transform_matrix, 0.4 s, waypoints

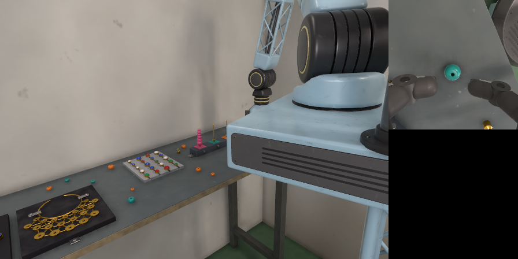R 398 -374 34, 1 1 -100, -67 74 0, 35, tips 0 -30 158, 30 124 157, 0 28 160, -30 124 157. Base. Camera -55 582 457, 62 -72 -31, -77 -63 -7
matrix: -0.739 -0.674 0.011 0.398 -0.674 0.739 0.008 -0.374 -0.013 -0.002 -1.000 0.034; gripper: 0.035; thumb: 0.000 -0.030 0.158; index: 0.030 0.124 0.157; middle: 0.000 0.028 0.160; ring: -0.030 0.124 0.157
base: 0.000 0.000 0.000

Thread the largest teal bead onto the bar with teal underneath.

matrix: -0.740 -0.672 0.006 0.397 -0.672 0.740 0.000 -0.375 -0.005 -0.004 -1.000 0.025; thumb: 0.000 -0.028 0.158; middle: 0.000 0.026 0.160
